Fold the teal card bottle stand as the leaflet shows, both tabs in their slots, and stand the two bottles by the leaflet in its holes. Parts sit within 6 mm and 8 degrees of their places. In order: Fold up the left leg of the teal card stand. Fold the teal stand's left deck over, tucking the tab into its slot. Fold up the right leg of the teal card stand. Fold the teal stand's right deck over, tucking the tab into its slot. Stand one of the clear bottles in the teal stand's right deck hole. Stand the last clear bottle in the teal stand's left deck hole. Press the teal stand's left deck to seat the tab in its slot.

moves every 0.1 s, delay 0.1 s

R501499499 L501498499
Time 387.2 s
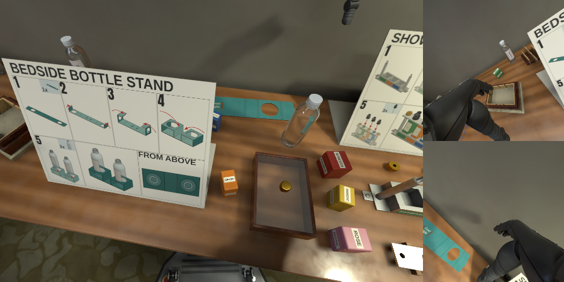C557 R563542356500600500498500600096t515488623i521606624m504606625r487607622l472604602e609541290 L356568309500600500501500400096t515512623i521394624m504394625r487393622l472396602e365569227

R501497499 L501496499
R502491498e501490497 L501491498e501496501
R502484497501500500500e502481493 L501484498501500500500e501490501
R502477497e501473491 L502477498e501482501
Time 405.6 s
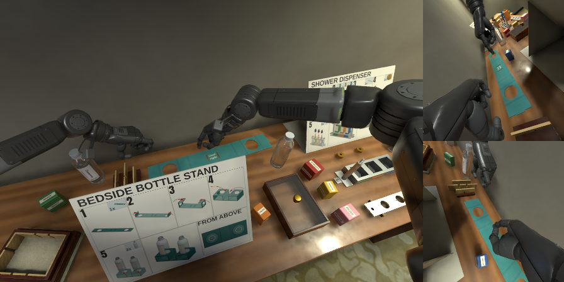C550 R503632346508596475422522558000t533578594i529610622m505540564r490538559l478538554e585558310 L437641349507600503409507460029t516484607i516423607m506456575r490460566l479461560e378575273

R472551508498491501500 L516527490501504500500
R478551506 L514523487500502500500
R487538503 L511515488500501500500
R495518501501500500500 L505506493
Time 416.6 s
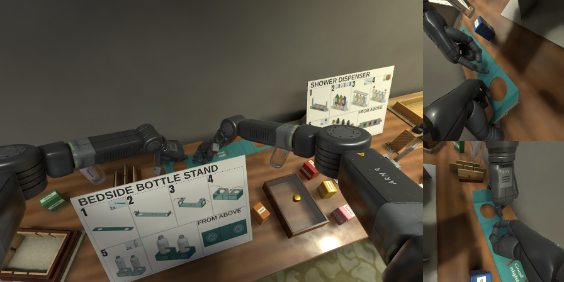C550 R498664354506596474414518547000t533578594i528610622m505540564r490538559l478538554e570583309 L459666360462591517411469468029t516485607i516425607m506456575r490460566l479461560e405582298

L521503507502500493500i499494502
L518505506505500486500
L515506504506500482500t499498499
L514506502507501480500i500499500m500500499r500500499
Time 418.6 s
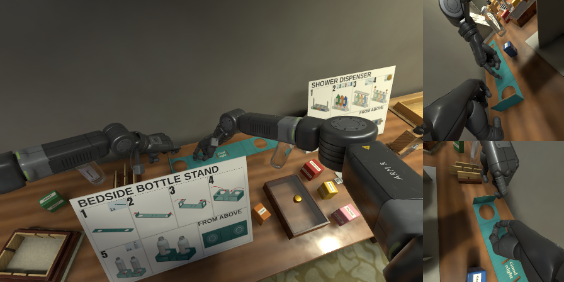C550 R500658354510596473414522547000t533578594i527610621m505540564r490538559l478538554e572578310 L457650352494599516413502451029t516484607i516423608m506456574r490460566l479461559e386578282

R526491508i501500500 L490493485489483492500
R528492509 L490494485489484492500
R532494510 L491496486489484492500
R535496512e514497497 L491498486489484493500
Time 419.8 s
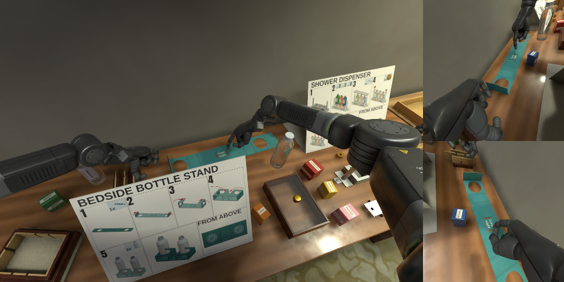C550 R535655366510596473414522547000t533578594i529610621m505540564r490538559l478538554e586577306 L447648335527594478461490409029t516484607i516423608m506456574r490460566l479461559e375576268

R517505505 L496504494493490495500
hold
hold
hold
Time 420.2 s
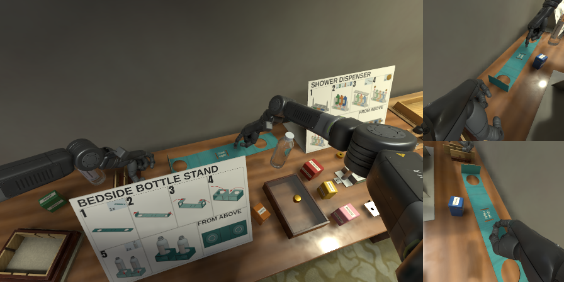C550 R542657368510596473414522547000t533578594i529610621m505540564r490538559l478538554e585579305 L446650333537589473473483405029t516484607i516423608m506456574r490460566l479461559e374576266

R500499499
hold
R500499499
hold
R500499499
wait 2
Lt504498501i500497501m500500501
Lt526486504i500481506m499501515r500500505l500500501
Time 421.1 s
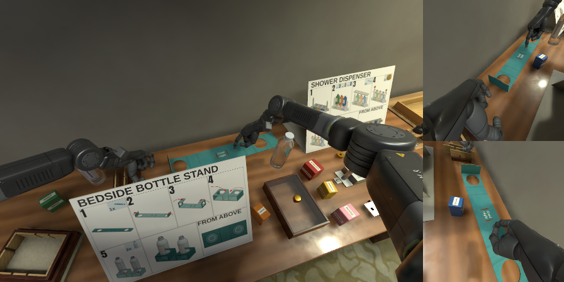C550 R541657369510596473414522547000t533578594i529610621m505540564r490538559l478538554e585579305 L446650333537589473473483405029t516484607i516423608m506456574r490460566l479461559e374576266

Lt546465497i502461506m498471546r498493531l499500516
Lt547446483i508446492m498418543r494454553l492479540
Lt525438469i508457484m499399512r488404530l483435536
Lt497445467i508480489m500426485r491410502l480421508
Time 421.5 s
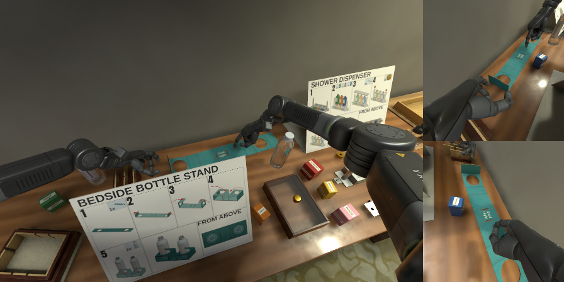C550 R541657369510596473414522547000t533578594i529610621m505540564r490538559l478538554e585579305 L446650333537589473473483405039t569441601i520372609m504403627r484436615l477452592e374576266

Lt487465478i505493494m501469482r500443477l486444489
Lt493488491i503499499m500493495l497483491
Lt494502506i502506506m500525515r503503503l499499499
Lt491511515i502518515m500580513r504553521l503522512
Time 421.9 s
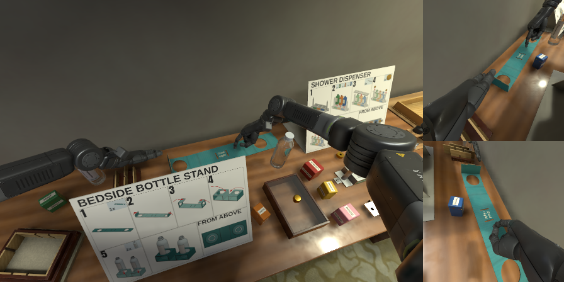C550 R541657368510596473414522547000t533578594i529610621m505540564r490538559l478538554e585579305 L446650333537589473473483405027t562399573i527360600m504353608r482358600l459384592e374576266

Lt482517518i502522516m501603472r507597497l513562504
Lt476516514i501523514m501574444r507589454l519575472
Lt481512507m501527450r503547442l513552454
Lt490504500r501509464l507515460
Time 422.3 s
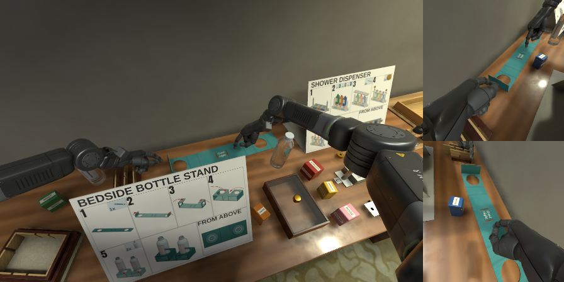C550 R541657368510596473414522547000t533578594i529610621m505540564r490538559l478538554e585579305 L446650333537589473473483405000t539417594i529386619m505460579r489461583l473459583e374576266

Lt497503500m500500493l502500483
R500499499 Lt499503500m500499495r500499494l501499494
Le500496503
Lr500500498e500490506
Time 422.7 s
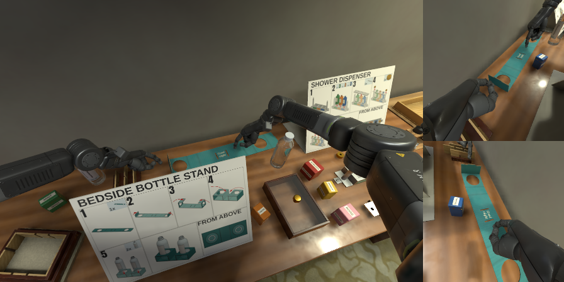C550 R541657369510596473414522547000t533578594i529610621m505540564r490538559l478538554e585579305 L446650333537589473473483405000t533421594i529390622m505460565r490462560l478463555e374576266

Lr500500499e500486508
Le500484509
Le501484510
Le501484509
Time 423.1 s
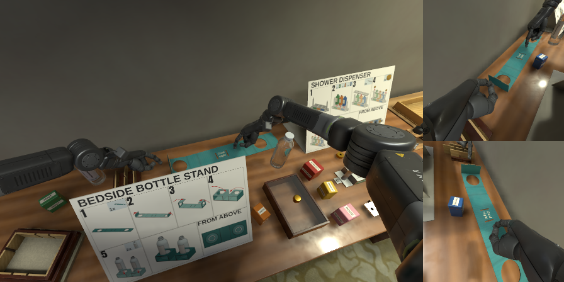C550 R541657368510596473414522547000t533578594i529610621m505540564r490538559l478538554e585579305 L445650333537589473473483405000t533422594i529390622m505460564r490462559l478463555e374571269

Le502485509
hold
hold
hold
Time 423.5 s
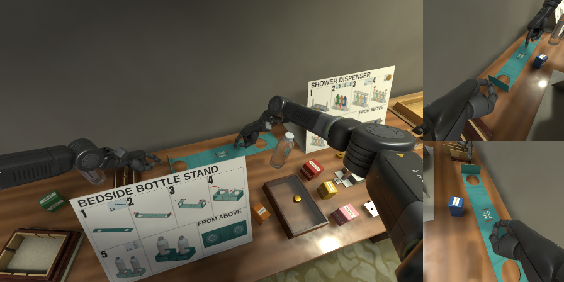C550 R541658368510596473414522547000t533578594i529610621m505540564r490538559l478538554e585579305 L445650333537589473473483405000t533422594i529390622m505460564r490462559l478463555e374566272

R501509497 L503518500
R502518497500501500500 L505535500
R502521497 L507540501e514519515
R503516498 L508530502e512514513
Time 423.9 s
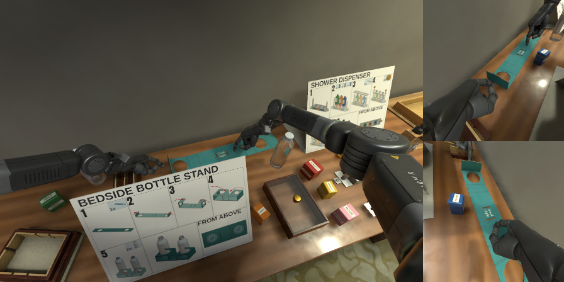C550 R541662368510596473415522547000t533578594i529610621m505540564r490538559l478538554e584581305 L447658334537589473473482405000t533422594i529390622m505460564r490462559l478463555e376570274

R502509498 L510517503
R503510496 L511509501500499501500
Ri498501500 L512499501499496502500
L513492501497493504500
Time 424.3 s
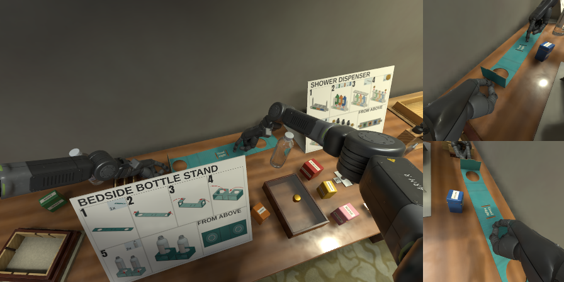C550 R542664369507596474415519548000t533578594i531610621m505540564r490538559l478538554e583583305 L450665335537589473474482405000t533422594i529390622m505460564r490462559l478463555e380574279

Ri497500500 L512486500495490505500
L512483501495489506500
Ri496500500 L512481501495489506500
L513481501495489507500
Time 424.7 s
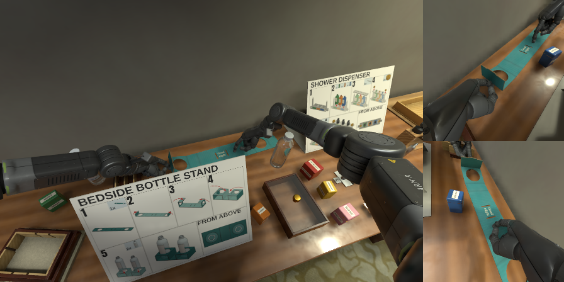C550 R542664369506596474414518548000t533578594i530610621m505540564r490538559l478538554e583584305 L454660335534590473488475404000t533422594i528391622m505460564r490462559l478463555e381574280

L515483501494488508500i501499499
Ri496500500 L518484502493486510500
L520485503493485512500e523495527
L521486504493485513500e528492531
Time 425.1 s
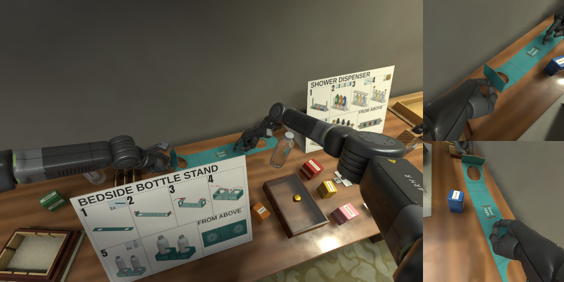C550 R542664369506596474414518548000t533578594i529610621m505540564r490538559l478538554e583584305 L460654335529591471507468406000t533422594i528391621m505460564r490462559l478463555e385573285

Ri496500501 L524488504493485514500e534494533
L527490505492485514500
L532492506493485514500
L535494508493486513500i502500500
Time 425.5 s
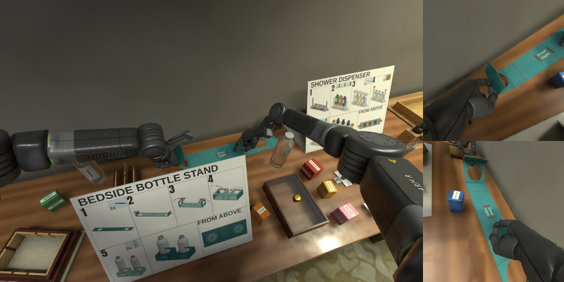C550 R542663369506596474414518548000t533578594i529610622m505540564r490538559l478538554e583584305 L468649337518593468533463413000t533422594i528390621m505460564r490462559l478463555e397571297

Ri496501500 L538496511495489510500
Ri496502499 L539499513497492506500
Ri496501499 L538504513499497502500e543504515
L535509512500502499500i501500501
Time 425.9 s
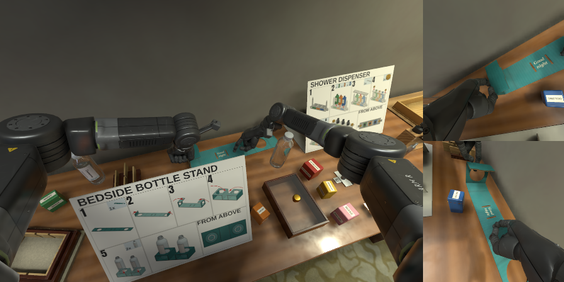C550 R541664369506596474414518548000t533578594i529610621m505540564r490538559l478538554e583584305 L482648341512593465549464421000t533422594i529390621m505460564r490462559l478463555e416572307

L530512511501509496500
L525512510502515494500
L522508510502519493500i501500500
Ri495500501 L522504510503520492500i501499500
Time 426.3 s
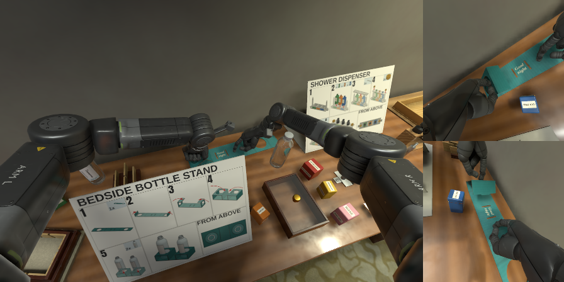C550 R541664369506596474414518548000t533578594i529610621m505540564r490538559l478538554e583584305 L493652345512593465537463415000t533422594i529389621m505460564r490462559l478463555e427575309

L521505509503517493500
L517507507502513495500i501500500
L511506504501507497500i500503501
hold
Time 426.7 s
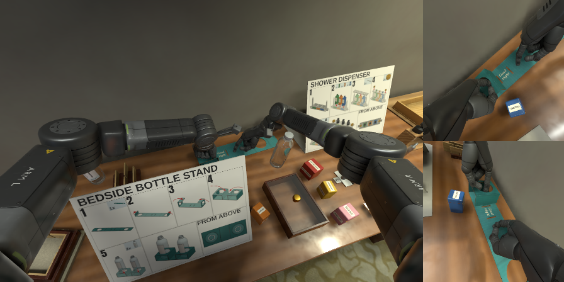C550 R541663369506596474414518548000t533578594i529610622m505540564r490538559l478538554e583584305 L501655348512593465516463408000t533422594i529387621m505460564r490462559l478463555e430577309

Li501502500
Ri495500499
Li501501499
Ri495501499 Li500503500
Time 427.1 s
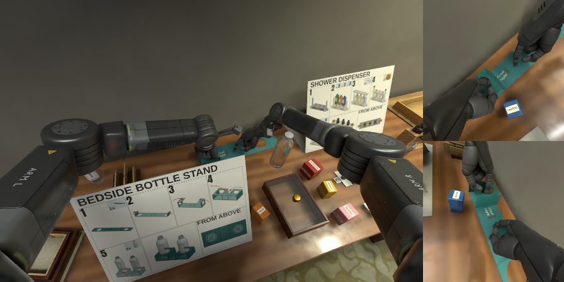C550 R541664369506596474414518548000t533578594i529610621m505540564r490538559l478538554e583584305 L501655349513593465515463408000t533422594i530389621m505460564r490462559l478463555e431578309

Ri495500500
Ri495499500 L498501501i499503501
Ri495499501 L497501501i499503501
Ri495500501
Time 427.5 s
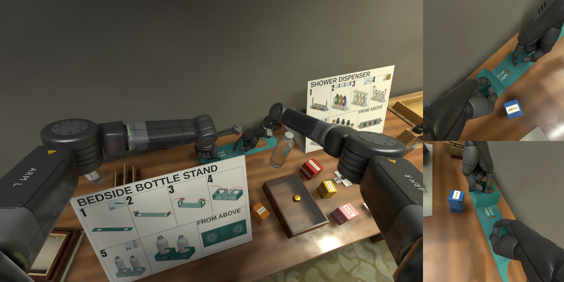C550 R541664369506596474414518547000t533578594i529610620m505540564r490538559l478538554e583584305 L501655349513593465515463408000t533422594i529393621m505460564r490462559l478463555e430578309

hold
Ri495500500
Li500499500
L500500500
Ri495499501 L500502500i501499500
L500504500i501499500
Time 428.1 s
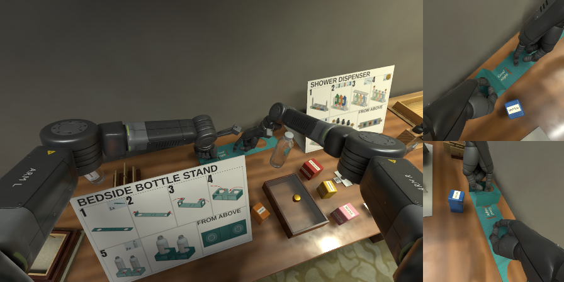C550 R541664369506596474414518547000t533578594i529610621m505540564r490538559l478538554e583584305 L501655349513593465515463408000t533422594i528393622m505460564r490462559l478463555e430578309

L500504500i501498500
L500504500i501498500
L500505500i501497499
L500506500e503500500
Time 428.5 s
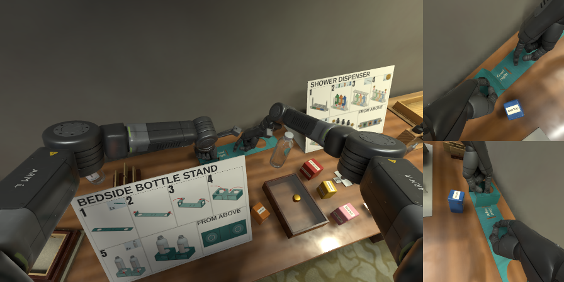C550 R541663369506596474414518548000t533578594i529610622m505540564r490538559l478538554e583584305 L501657349512593465515463408000t533422594i529390622m505460564r490462559l478463555e431579309

L500505501t500500501
L500504501
Ri495499500
hold
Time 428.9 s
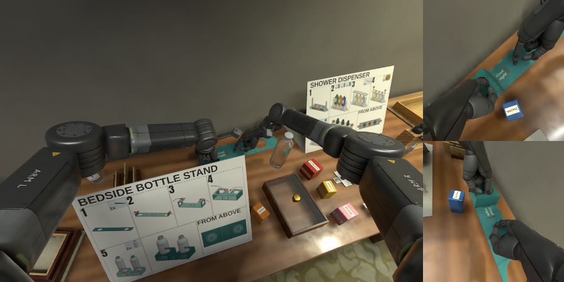C550 R541664369506596474414518548000t533578594i528610621m505540564r490538559l478538554e583584305 L501659349513593466515464408000t533422593i529389621m505460564r490462559l478463555e432579309

Ri496499500 Lt500501503
Li500500501
L499502501i500501501
Ri496498501 L495497502i500501500
R501507499 L491492502t500501503i501499500
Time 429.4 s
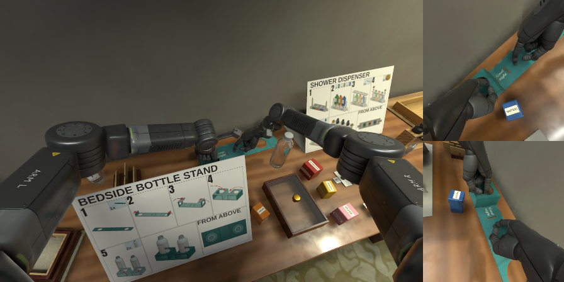C550 R541664369506596474414518548000t533578594i528610621m505540564r490538559l478538554e583584305 L501659349513593466515464408000t532422593i529389621m505460564r490462559l478463555e431579309

R500502499 L485490500t500501503i501501500
R499495499i496498501 L480492496t500501500i500501500
R499485499e505486504 L476496492t500500499
R499474499e510480504 L474497490t500499498
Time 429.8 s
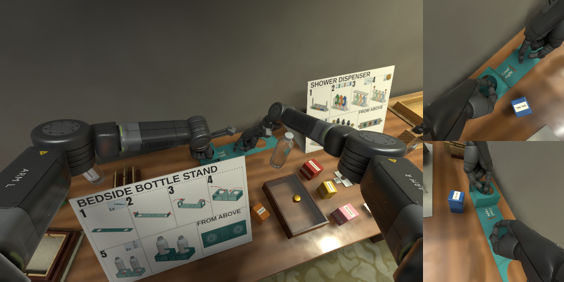C550 R541663368508596473414520547000t533578594i526609622m505540564r490538559l478538554e583583304 L495656348512593465515463408000t533423596i529390622m505460564r490462559l478463555e426577308

R495468496i502501500 L472498491
R492467493i504501499 L469498495
R489468491501499500500 L462499499e472493491
R488469491 L454499500
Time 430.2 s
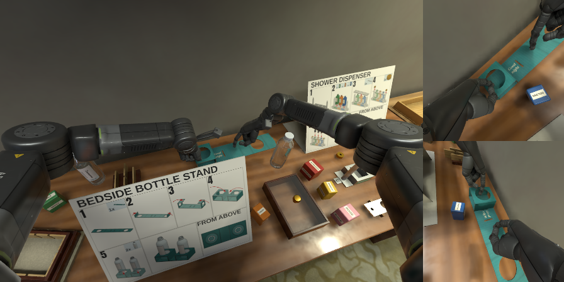C550 R539652367509596473415522548000t533578594i528609621m505540564r490538559l478538554e588576305 L485655346513593465515463408000t533422595i529390621m505460564r490462559l478463555e416576305

R488470491501498501500 L448499497
R489470491 L445500492
R489469490500498501500 L445500486e458491475
R490469488500498501500e508483499 L446499480
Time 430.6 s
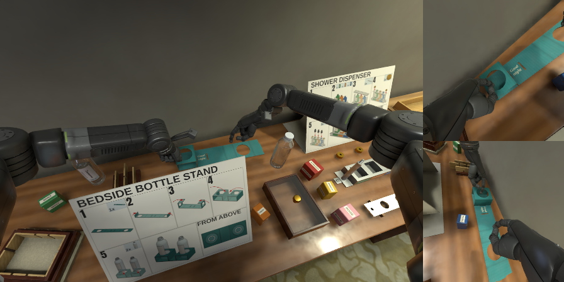C550 R535640363509596474414520546000t533578594i529609621m505540564r490538559l478538554e593570304 L465656344513593465515463408000t533422595i529390621m505460564r490462559l478463555e402574298

R490469487501498501500e509483498 L450499476
R491470486501498501500e509483498 L454499474
R493472484501498501500 L461500476
R494473482501497501500 L468499480
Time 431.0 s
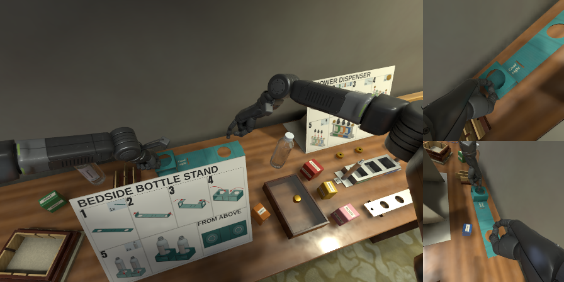C550 R531629359509597476412519544000t533578594i529609621m505540564r490538559l478538554e597563303 L446655336513593465515463408000t533422595i529390621m505460564r490462559l478463555e387570287

R498474480502497502500 L477499485
R502478477502496502500 L485499490
R510487476502496502500 L494497496
R516497476502495502500 L502492500
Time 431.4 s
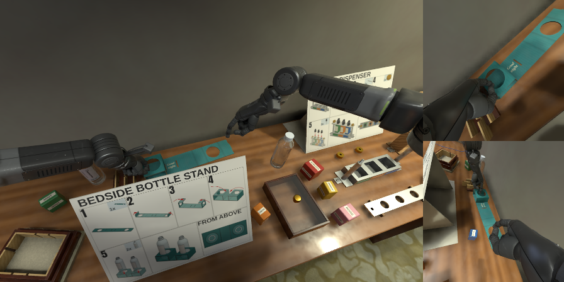C550 R531620352508597479410516540000t533578594i529609621m505540564r490538559l478538554e603559300 L438655331513593465515463408000t533422595i529390621m505460564r490462559l478463555e380568279

R521508482502495503500 L507482504
R523516487501496503500 L511474507500501500500
R524521493501497502500e513509487 L518466510501503500500
R523522496501498501500e510506490 L527463511501505499500
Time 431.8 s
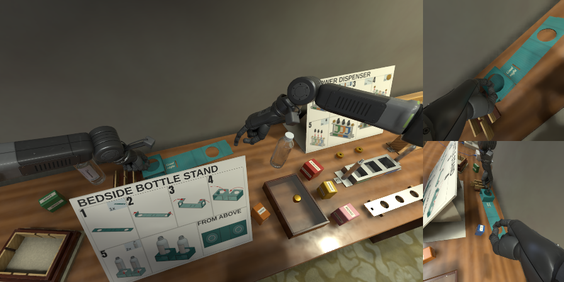C550 R538624345506598482407512536000t533578594i529609621m505540564r490538559l478538554e611560294 L440649333513593465514463408000t533422595i529390621m505460564r490462559l478463555e380566280

R523523500e507508492 L538467511501510498500
R521523501500499500500 L546476510501515497500
R515515501 L550481510502518496500e524495526
R507507500 L550483510503519496500e525496525
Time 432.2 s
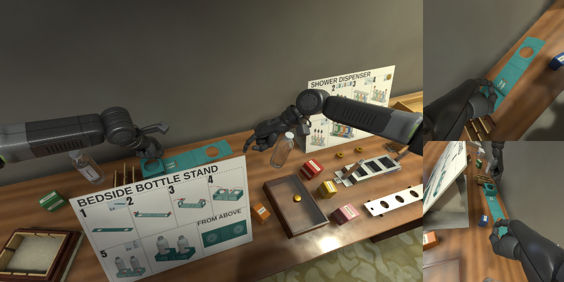C550 R546633346505598482407511534000t533578594i529609621m505540564r490538559l478538554e614564290 L455637337510593465499465407000t533422595i529390621m505460564r490462559l478463555e385563287

L534487507502513497500e519496518
hold
L501498499
hold
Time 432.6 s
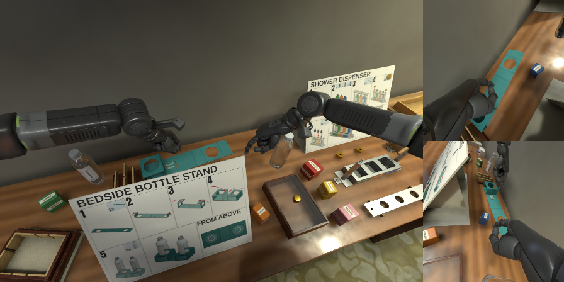C550 R547634345505598482407511534000t533578594i529609621m505540564r490538559l478538554e614565289 L466634339507593465484466407000t533422595i529390621m505460564r490462559l478463555e391562294

hold
hold
hold
L500499499
hold
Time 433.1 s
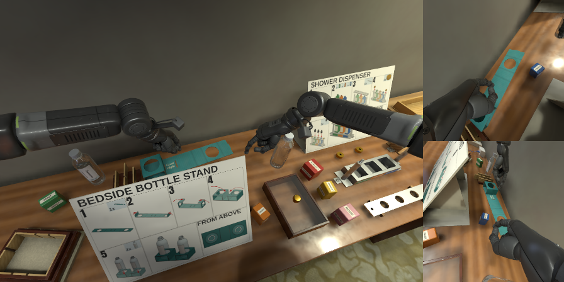C550 R547634346506598482407511534000t533578594i529609621m505540564r490538559l478538554e614565289 L466634340508593465484467407000t533422595i529390621m505460564r490462559l478463555e391562294

hold
L500499499 B500499503
B500497515
B500493532
B501490549
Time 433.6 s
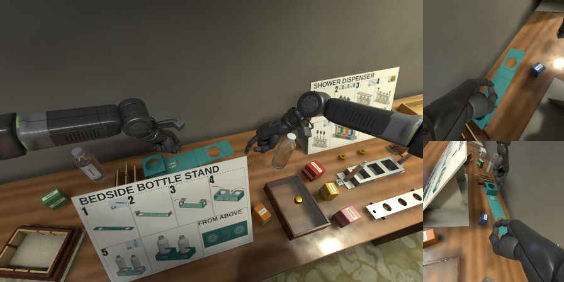C550 R547634346506598483407511534000t533578594i529609621m505540564r490538559l478538554e615565288 L466634340508593465484467407000t533422595i529390621m505460564r490462559l478463555e392562295

B501487560
B502486567
B502485568
B501487563
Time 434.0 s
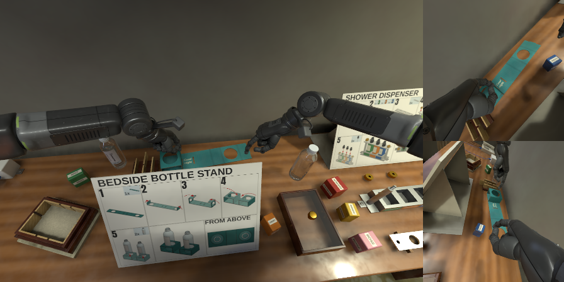C550 R547634346505598483407511534000t533578594i529609621m505540564r490538559l478538554e615565287 L466634340508593465484467407000t533422595i529390621m505460564r490462559l478463555e393562297

B501489553
B501492538
B500496520
hold
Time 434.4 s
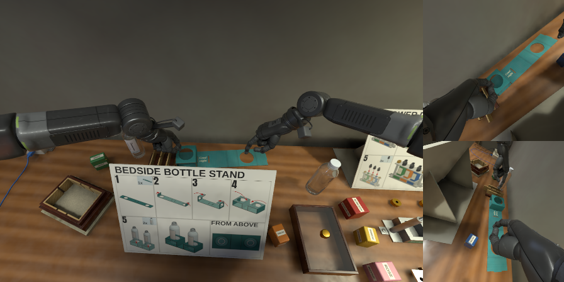C550 R547634345506598482407511534000t533578594i529609621m505540564r490538559l478538554e614565289 L466634340508593465484467407000t533422595i529390621m505460564r490462559l478463555e392562295

hold
hold
hold
hold
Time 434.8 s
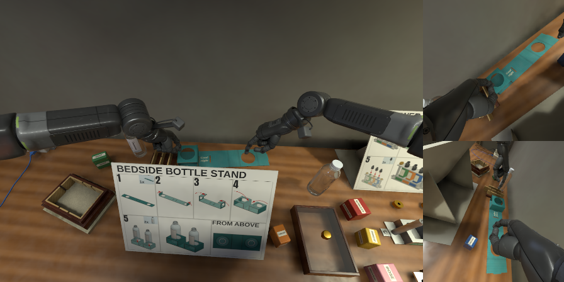C550 R547634346506598483407511534000t533578594i529609621m505540564r490538559l478538554e615565290 L466634340508593465484467407000t533422595i529390621m505460564r490462559l478463555e392562294

hold
Rt499492510i497500501
Rt496469526i493499502m500501503r500500502l501500501
Rt491441531i491497503m501501505r500501504l501500502
